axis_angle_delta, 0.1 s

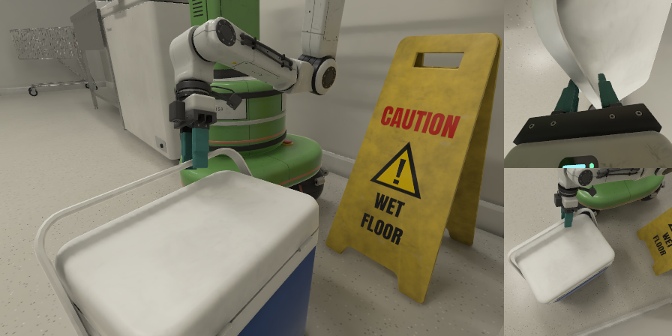R 319 -355 387, 36 -27 -89, 93 3 36, 38. Camera 789 -575 591, -73 56 -40, 62 79 -2

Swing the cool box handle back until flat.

position: 4.3 2.2 1.8; rotation: -0.12 0.97 0.22 14.0; gripper: 3.8
